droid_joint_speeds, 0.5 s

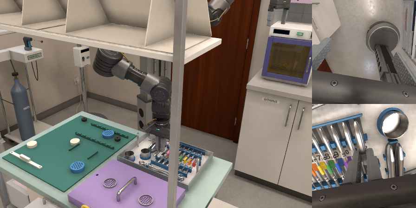R joints 75 48 -104 97 -66 -12 23, 475 -362 55, 0 0 -100, -91 -41 0, 11. L joints -12 140 26 114 -72 46 139, 400 412 510, 0 0 -100, 0 -100 0, 110. Torso joints 929. Base. Camera 1314 -957 760, -75 50 -43, 55 83 1

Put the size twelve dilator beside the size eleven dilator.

[-0.08, -0.03, -0.01, -0.09, 0.07, -0.03, -0.06, 1.00, 0.00, 0.00, 0.00, 0.00, 0.00, 0.00, 0.00, 0.00, 0.000, 0.000, 0.000, 0.000]
